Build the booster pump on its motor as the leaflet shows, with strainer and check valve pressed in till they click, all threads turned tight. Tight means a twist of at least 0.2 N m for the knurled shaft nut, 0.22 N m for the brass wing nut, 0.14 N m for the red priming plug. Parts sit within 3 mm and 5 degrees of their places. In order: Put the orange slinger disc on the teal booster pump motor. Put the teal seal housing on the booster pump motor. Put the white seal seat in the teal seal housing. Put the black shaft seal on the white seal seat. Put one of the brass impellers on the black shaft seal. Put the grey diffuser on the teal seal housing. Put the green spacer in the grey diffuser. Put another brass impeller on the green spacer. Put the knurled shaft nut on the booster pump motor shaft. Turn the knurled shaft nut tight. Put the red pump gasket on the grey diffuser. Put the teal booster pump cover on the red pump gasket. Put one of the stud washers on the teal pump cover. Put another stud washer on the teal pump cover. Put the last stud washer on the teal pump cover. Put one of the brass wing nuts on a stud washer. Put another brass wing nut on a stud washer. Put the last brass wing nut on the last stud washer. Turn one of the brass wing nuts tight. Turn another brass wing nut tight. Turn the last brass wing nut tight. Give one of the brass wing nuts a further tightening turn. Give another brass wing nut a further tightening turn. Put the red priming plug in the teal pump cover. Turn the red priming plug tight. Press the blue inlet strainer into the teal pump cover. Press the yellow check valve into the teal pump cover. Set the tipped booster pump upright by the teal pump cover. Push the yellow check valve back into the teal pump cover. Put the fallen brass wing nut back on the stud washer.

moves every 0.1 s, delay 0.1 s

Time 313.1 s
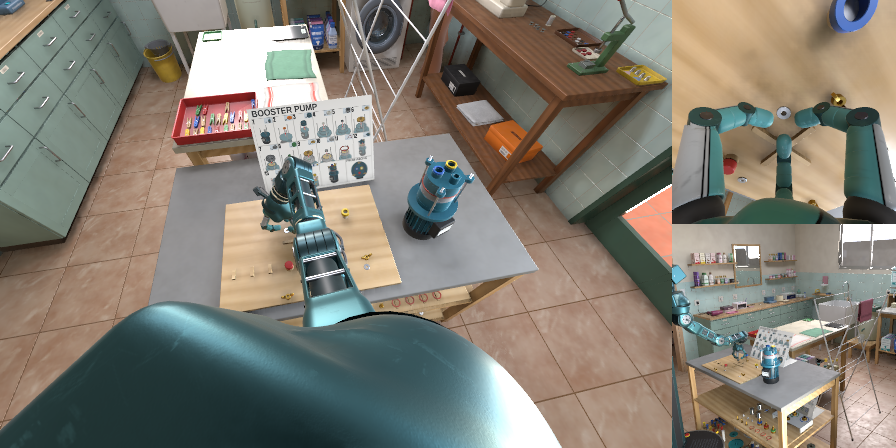C557 R455684361500600500592500540028t500478637i519511636m481511637e488618304 E534557

R500515500
R500507501
hold
R500500500
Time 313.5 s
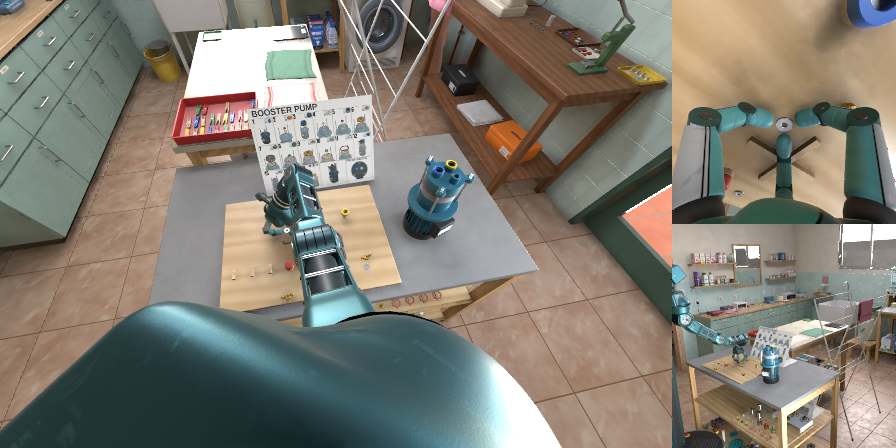C557 R455689361500600500592500540028t500478637i519511636m481511637e488616306 E534557

hold
Rt500504500i498499500m503499500
Rt500506500i496498500m504497500
hold
Rt500504500i496498500m504497500
